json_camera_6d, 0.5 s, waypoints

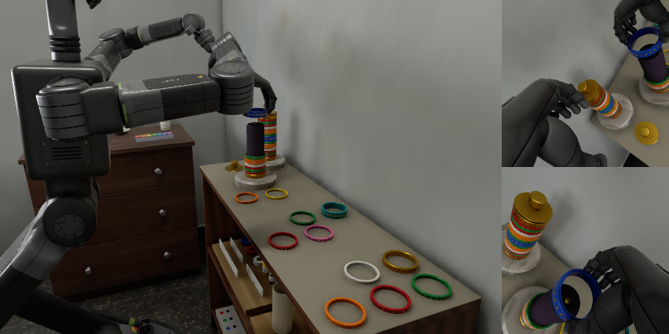R 16 -184 1176, 1 94 34, 88 -17 44, 64, tips 15 8 124, 21 89 126, 4 86 125, -13 81 122, -27 83 109. L -101 -320 1330, 1 94 33, -98 -5 18, 67, tips 15 -6 124, 21 -88 125, 4 -88 125, -13 -88 121, -27 -90 108. Base. Camera 475, -1 -94 -34
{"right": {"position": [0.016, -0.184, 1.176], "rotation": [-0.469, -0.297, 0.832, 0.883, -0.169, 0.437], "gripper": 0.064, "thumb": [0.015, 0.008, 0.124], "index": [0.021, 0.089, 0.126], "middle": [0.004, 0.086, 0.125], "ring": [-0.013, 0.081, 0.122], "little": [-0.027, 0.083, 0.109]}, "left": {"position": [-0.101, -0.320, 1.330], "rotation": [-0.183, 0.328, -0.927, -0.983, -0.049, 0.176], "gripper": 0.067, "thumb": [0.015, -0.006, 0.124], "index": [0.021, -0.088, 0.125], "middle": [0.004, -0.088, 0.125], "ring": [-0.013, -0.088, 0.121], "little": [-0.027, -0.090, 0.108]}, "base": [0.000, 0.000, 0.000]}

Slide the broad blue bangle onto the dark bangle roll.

{"right": {"position": [0.016, -0.134, 1.192], "rotation": [-0.468, -0.364, 0.805, 0.883, -0.165, 0.439], "gripper": 0.049, "thumb": [0.016, 0.025, 0.123], "index": [0.020, 0.077, 0.126], "middle": [0.004, 0.079, 0.124], "ring": [-0.013, 0.081, 0.122], "little": [-0.027, 0.083, 0.109]}, "left": {"position": [-0.101, -0.320, 1.330], "rotation": [-0.182, 0.329, -0.926, -0.983, -0.049, 0.176], "gripper": 0.067, "thumb": [0.015, -0.006, 0.124], "index": [0.022, -0.088, 0.125], "middle": [0.004, -0.088, 0.125], "ring": [-0.013, -0.088, 0.121], "little": [-0.027, -0.090, 0.108]}, "base": [0.000, 0.000, 0.000]}
